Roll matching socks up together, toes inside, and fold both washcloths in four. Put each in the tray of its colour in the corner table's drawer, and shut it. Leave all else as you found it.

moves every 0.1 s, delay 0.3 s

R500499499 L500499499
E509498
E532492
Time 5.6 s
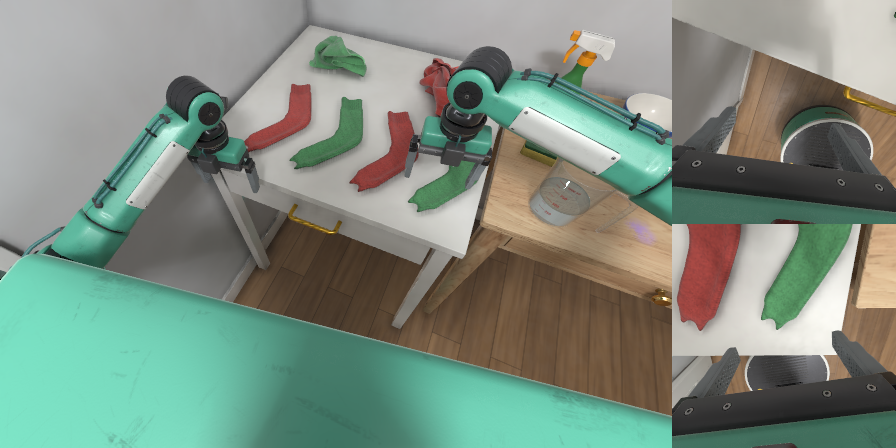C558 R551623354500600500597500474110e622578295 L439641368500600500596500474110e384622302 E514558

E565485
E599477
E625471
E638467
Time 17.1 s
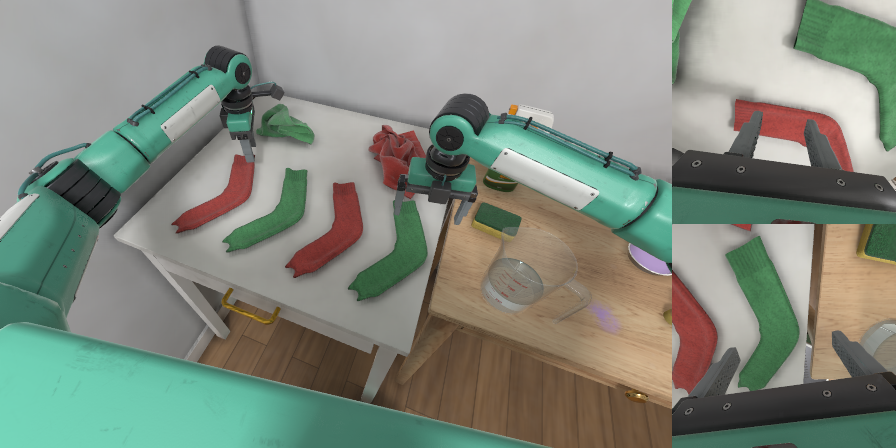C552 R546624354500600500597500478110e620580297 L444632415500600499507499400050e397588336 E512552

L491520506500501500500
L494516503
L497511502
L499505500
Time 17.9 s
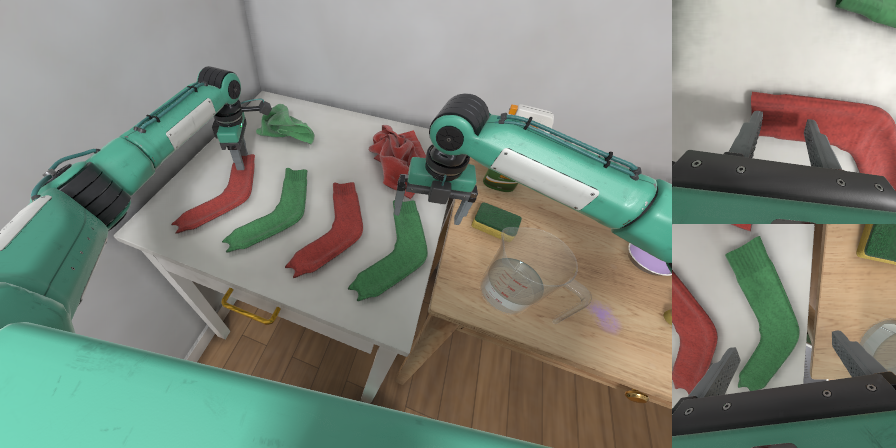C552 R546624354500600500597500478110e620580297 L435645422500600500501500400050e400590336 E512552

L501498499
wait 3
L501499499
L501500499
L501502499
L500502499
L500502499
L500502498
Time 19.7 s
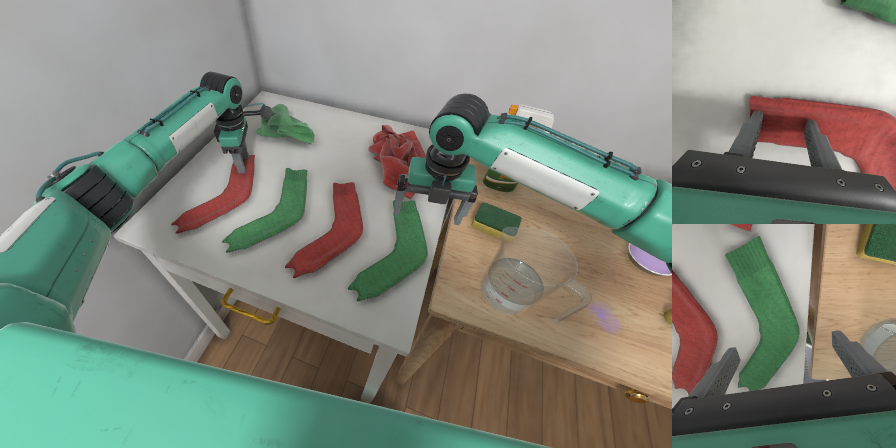C552 R546624354500600500597500478110e620580297 L435649423500600500501500400050e401591336 E512552

L500501499
hold
hold
L500501499500500500495
hold
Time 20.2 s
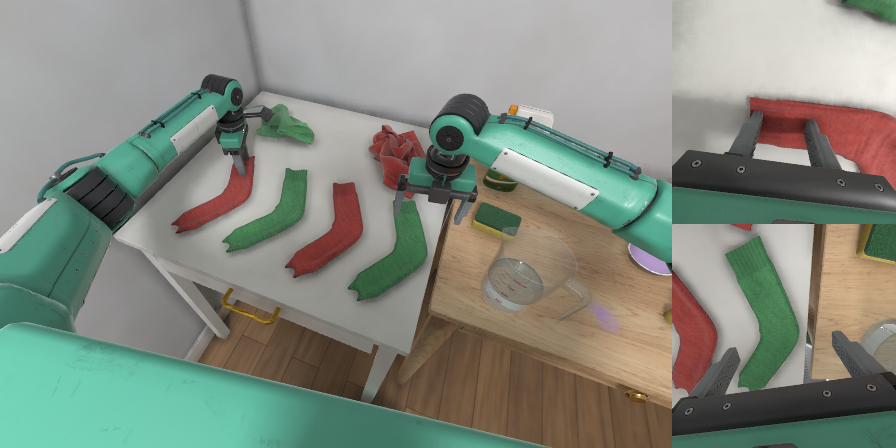C552 R546624354500600500597500478110e620580298 L435650423500600500501500400050e401592336 E512552

L500501499500500500495
L500502499
L500502499500500501495
hold
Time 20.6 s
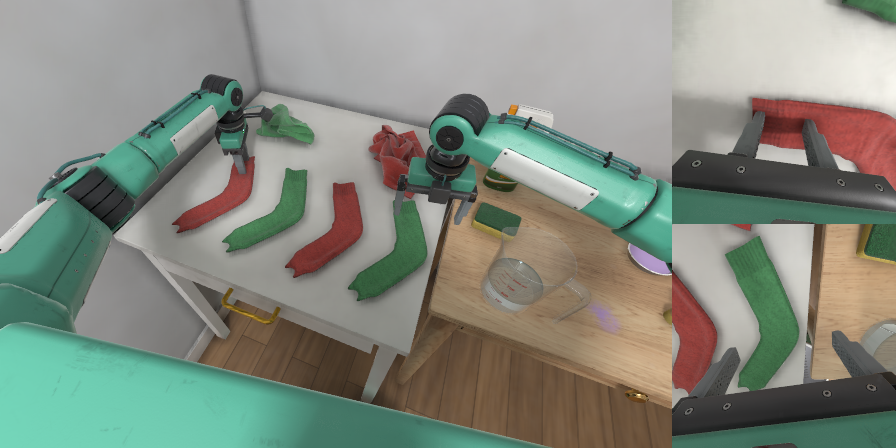C552 R546624354500600500597500478110e620580298 L435650423500600500501500400040e401592336 E512552

L500502498500500500495
hold
L500502498500500500495
hold
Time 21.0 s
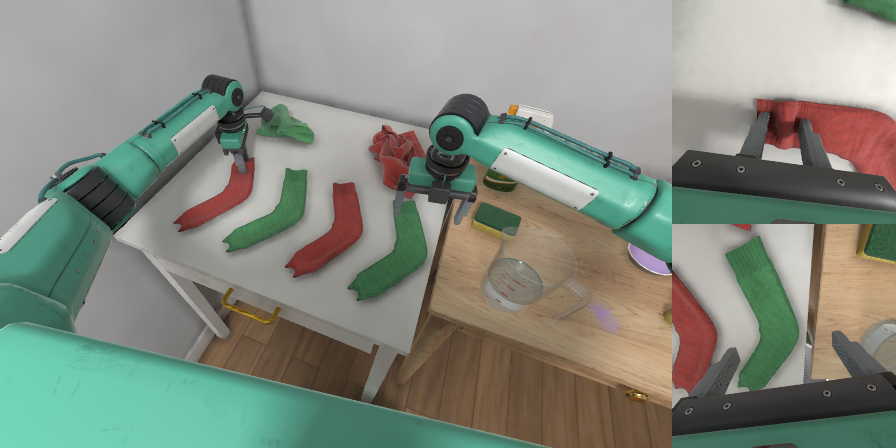C552 R546624354500600500597500478110e620580298 L435650423500600500501500400031e401592336 E512552

L500502499499500500495
hold
L500502498500500500495
hold
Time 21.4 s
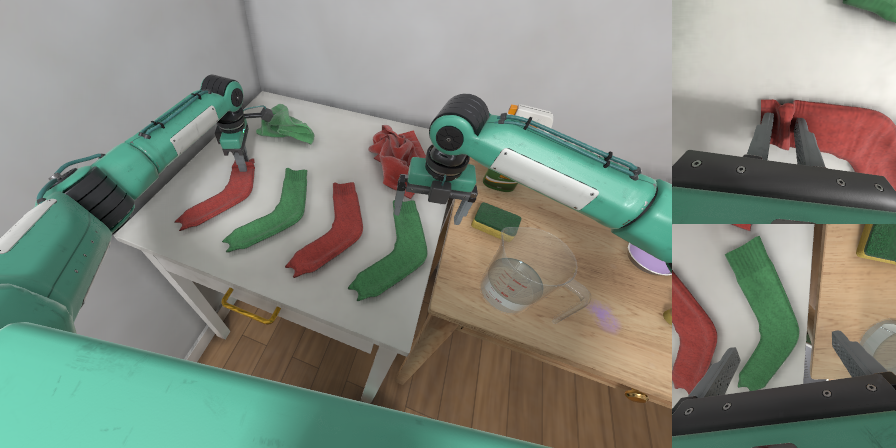C552 R546624354500600500597500478110e620580298 L435650423500600501501501400021e401592336 E512552

L500502498500500500495
hold
L500502499500500500497
hold
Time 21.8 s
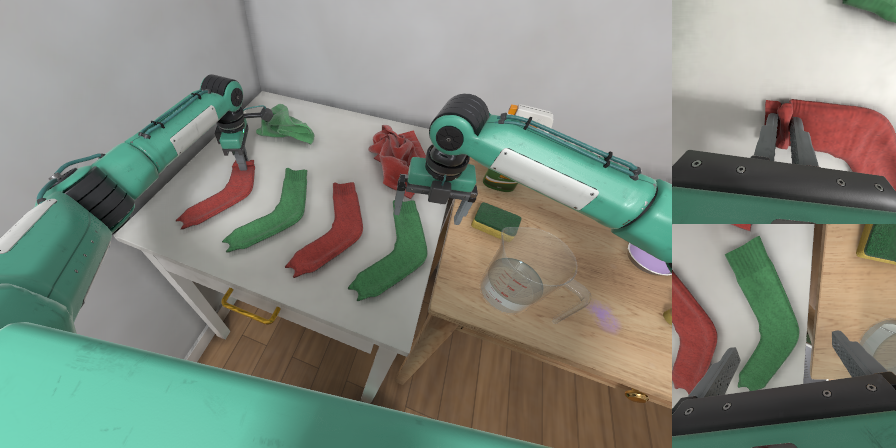C552 R546624354500600500597500478110e620580298 L435650423500600501501501400012e401592336 E512552

L500502498499500500497
hold
hold
hold
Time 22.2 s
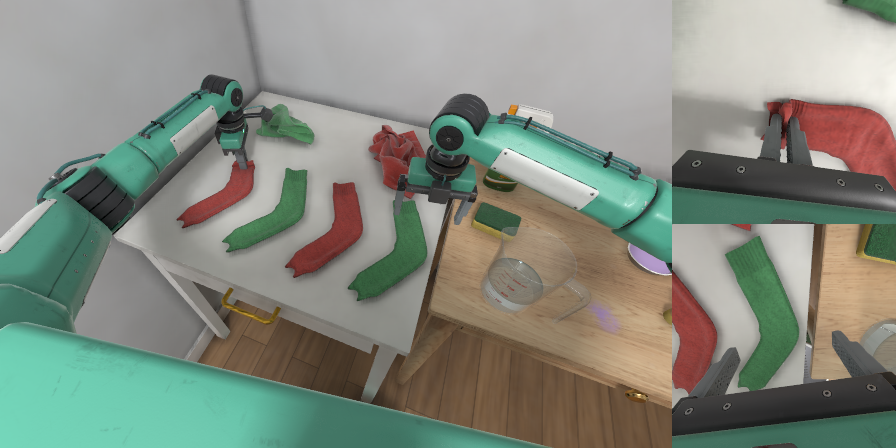C552 R546624354500600500597500478110e620580298 L435650423500600501501501400004e401592336 E512552

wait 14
L501497498501500501500
L502492497
L503484496502500500500
L504476495503500500500
L505470493503500500500
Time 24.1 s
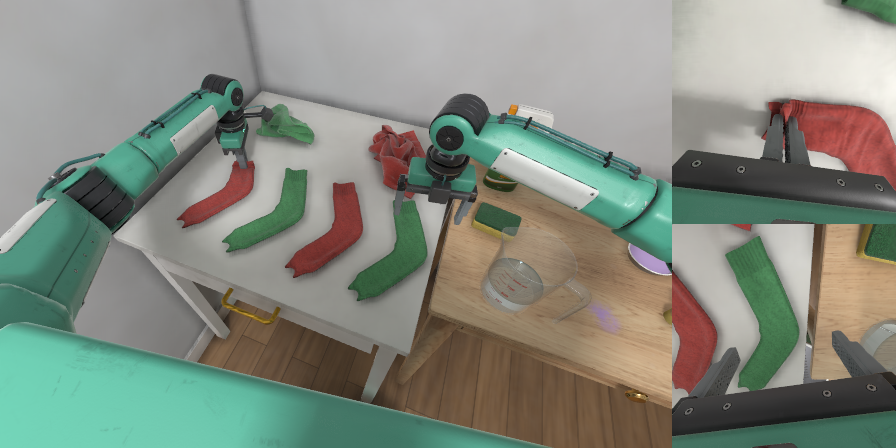C552 R546624354500600500597500478110e620580297 L435649422500600501501501400004e401592336 E512552

L506466493504500500500
L507464493504500500500
L507464493504500500500
L508464493504500500500
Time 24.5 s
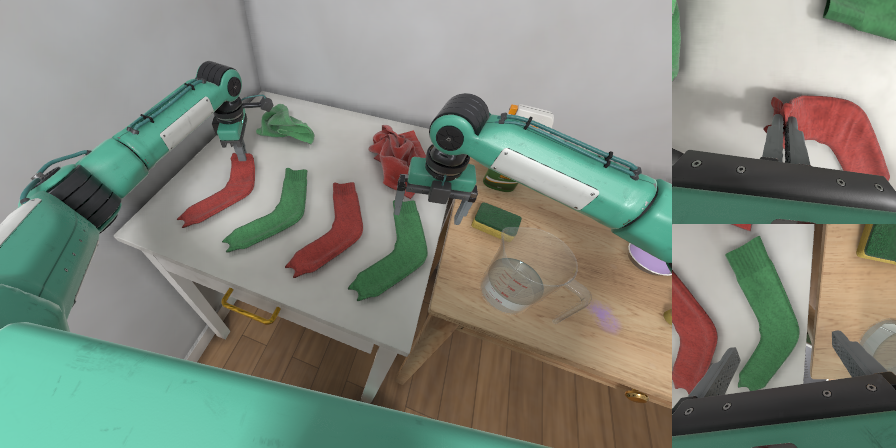C552 R546624354500600500597500478110e620580297 L437639420500600505501505400004e397590334 E512552

L509465493504500500500
L510465491505500501500
L512466490505500501500
L514467489505501500500
